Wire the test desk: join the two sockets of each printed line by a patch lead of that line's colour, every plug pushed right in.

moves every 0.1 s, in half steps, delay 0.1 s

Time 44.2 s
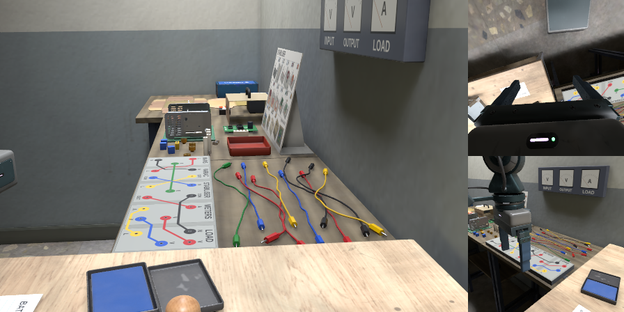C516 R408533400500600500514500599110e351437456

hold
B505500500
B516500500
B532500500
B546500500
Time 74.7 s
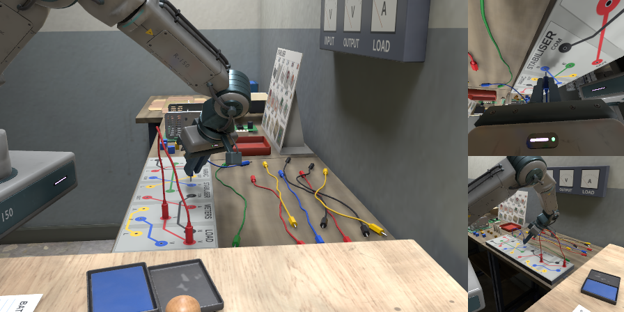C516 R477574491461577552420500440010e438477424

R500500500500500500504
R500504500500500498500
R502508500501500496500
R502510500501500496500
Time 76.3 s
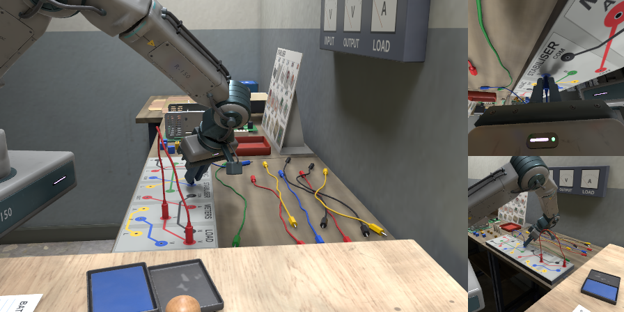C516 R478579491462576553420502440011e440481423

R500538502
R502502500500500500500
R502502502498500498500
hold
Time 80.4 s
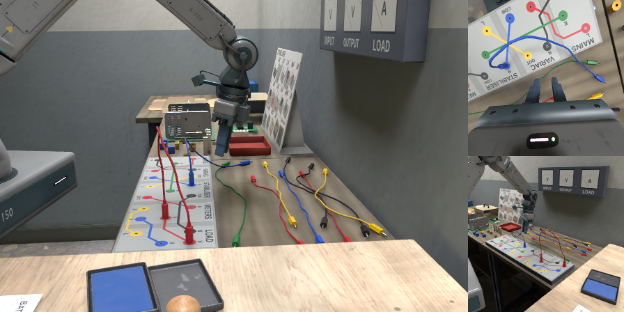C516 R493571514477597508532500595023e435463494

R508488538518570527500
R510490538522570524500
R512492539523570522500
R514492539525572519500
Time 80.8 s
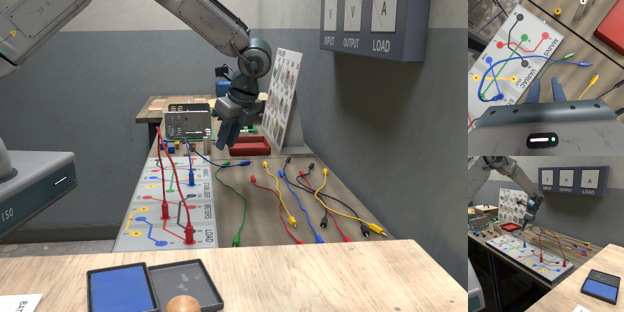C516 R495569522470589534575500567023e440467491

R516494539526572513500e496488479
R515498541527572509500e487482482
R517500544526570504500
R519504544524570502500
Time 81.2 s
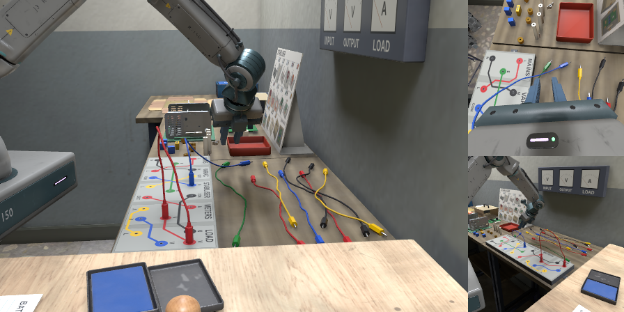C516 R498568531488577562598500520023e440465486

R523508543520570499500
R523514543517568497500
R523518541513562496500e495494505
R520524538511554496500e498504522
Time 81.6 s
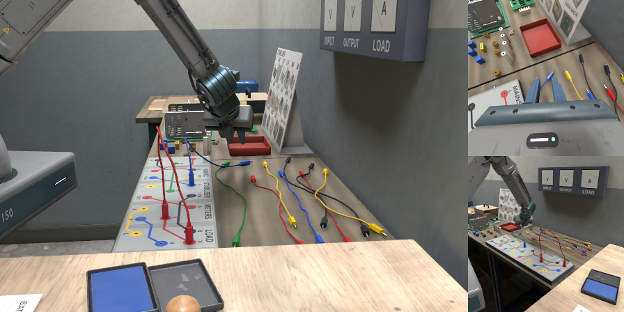C516 R503570540522568570595500470023e437462483

R518530536507548497500
R517534531503542496500
R516536525502534498500
R513538518500524498500
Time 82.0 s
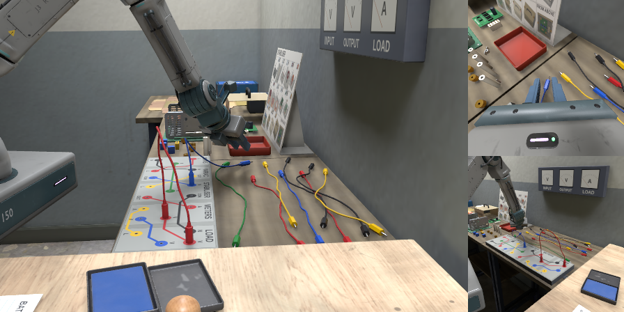C516 R506577547545565561580500441023e437464490

R508530510500514498500
R503520505
R502508500500504500500
R500502500500502500500
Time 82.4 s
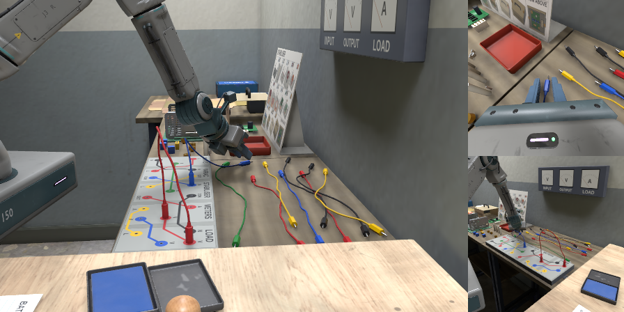C516 R508583549551564557575500434023e438468499

hold
hold
R500504500
R500510500
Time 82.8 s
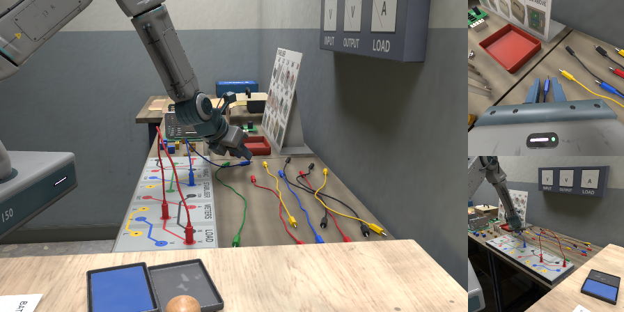C516 R508583549551564557574500433023e437468499

R500514500
R500516500
R500514500
R500510500
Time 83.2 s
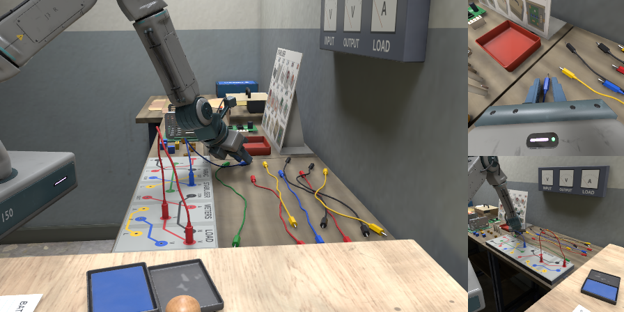C516 R508586549551564557574500433023e439470500

hold
R498502500500500500477
hold
hold
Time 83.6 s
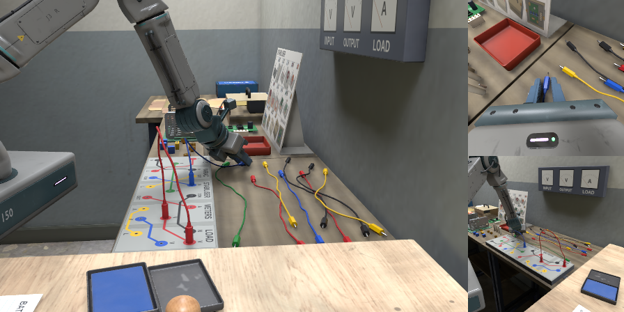C516 R508587549551564557574500433011e439471501

hold
R500500498
R499490496500498500500
R497476491500496500500
R494458479498488502500
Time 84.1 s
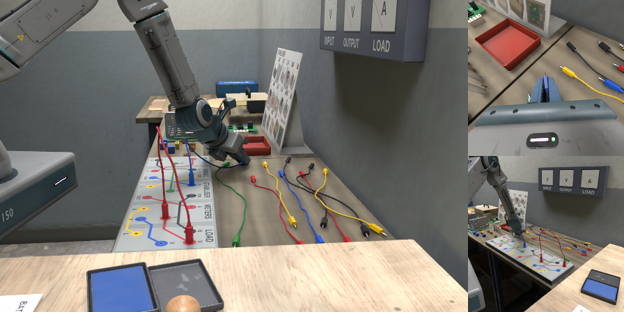C516 R508586549551564557575500434010e439471500

R490448464495482503500
R484448451495474505500
R479454444493470507500
R476460437488468508500
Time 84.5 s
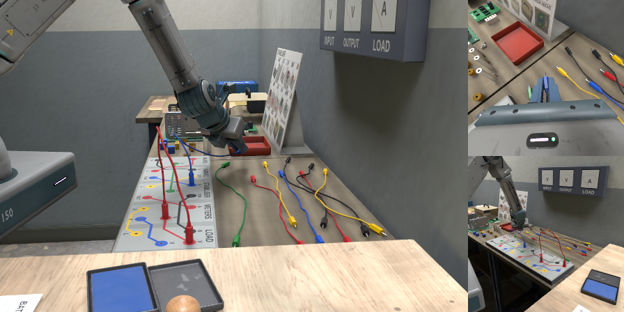C516 R505576541541567562584500445010e437463488

R472464436482466509500
R466470439474468512500
R459474444465470514500
R451476453455472515500
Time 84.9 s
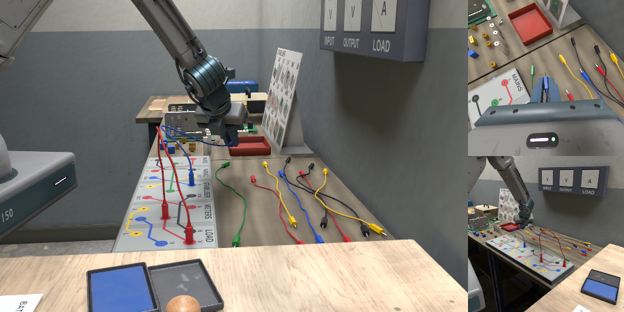C516 R499568528521578558594499466010e431456479

R442480460447476515500
R434486470441480514500
R429492478437482513500
R425498485433484511500
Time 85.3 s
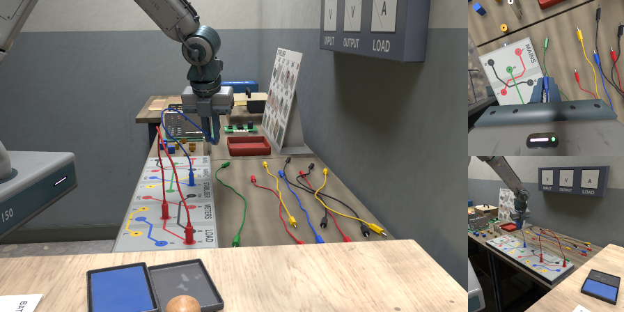C516 R486565520505596527598500483010e420450490

R423502489431486510500e441506595
R419508488430488508500
R417512486430490506500
R419520478430490504500
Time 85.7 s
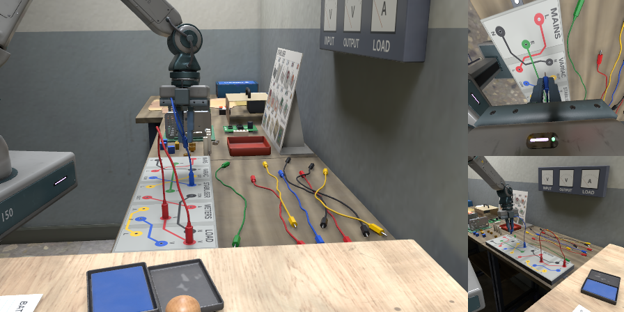C516 R470565517498598478600500493010e408451508

R424526471435492503500
R439530463449494501500
R459532458465496500500
R478528462482498501500
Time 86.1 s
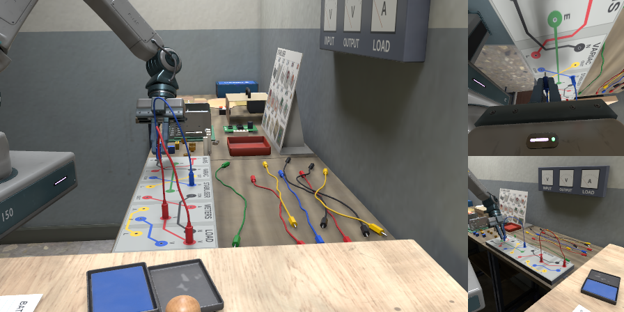C516 R456571510499581441600500498010e399459526

R490520474492498501500
hold
hold
R500500500
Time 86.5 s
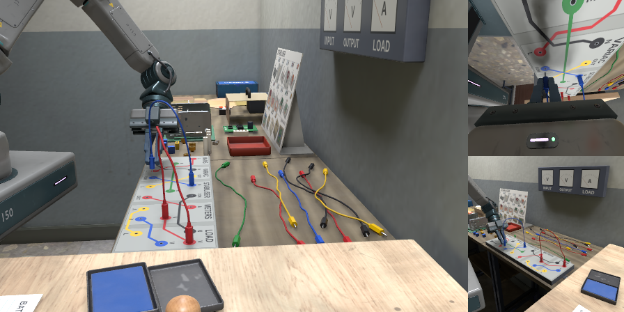C516 R454574506500577436600500499010e398462530

hold
R500502500500500500504
R500504500500500498500
R502508500501500496500
R500510498
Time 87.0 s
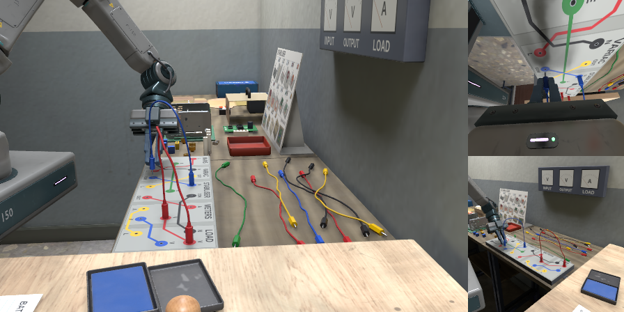C516 R454575506500577436600499499011e398462530

R500510498
R500510500
R500510500
R500512498
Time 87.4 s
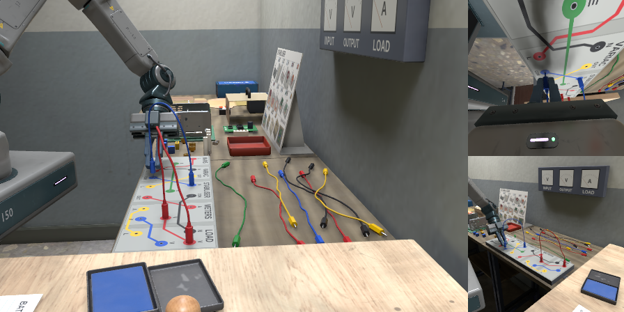C516 R454577506501577436600498499011e399464532

R500514498
R500516498
R500518498
R500520498
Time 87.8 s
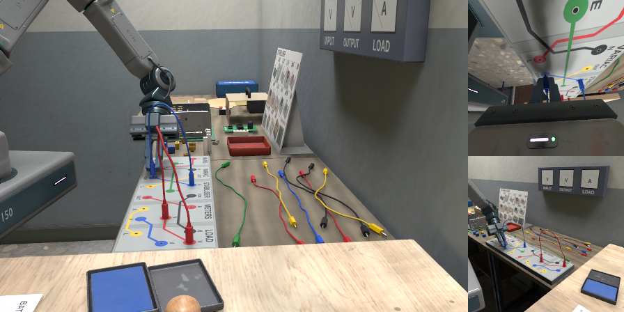C516 R454578506501577436600498499011e399465533

R500524498
R500528498
R500530498
R500534498
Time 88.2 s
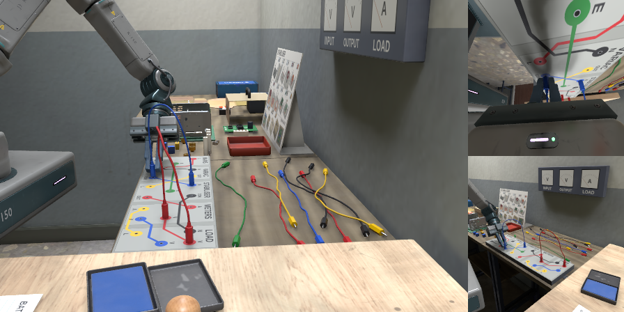C516 R454579506501576434600498499011e399466534

R500536498
R502502500500500500500
R502502498504500501500
hold
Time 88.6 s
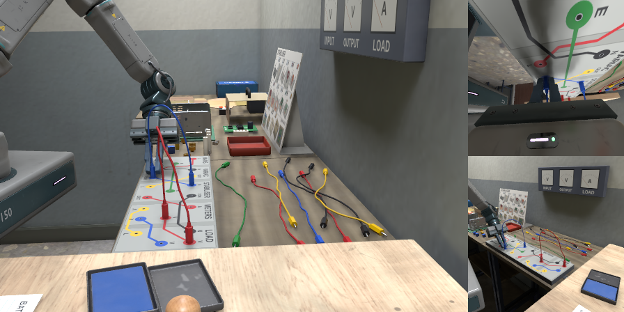C516 R454580506501575434600498499011e399467535

hold
hold
hold
R500500500500500500500
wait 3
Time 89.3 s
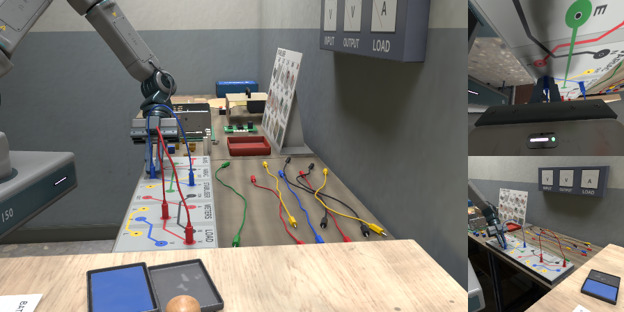C516 R454580506500576435600499499011e400466534

hold
R500500500500500500512
hold
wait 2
R500496498502500498500
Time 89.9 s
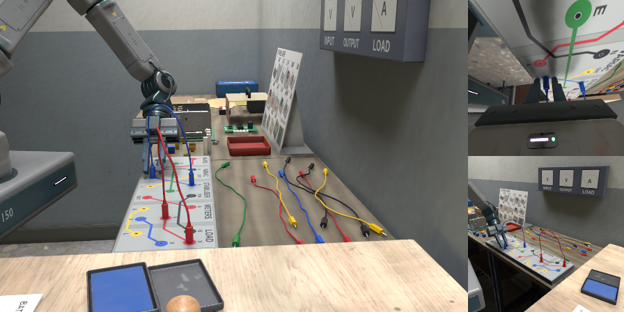C516 R454580506500576435600499499023e400466534

R500484498504500499500
R500462498504500501500
R502436502508500501500
R504416515516502501500
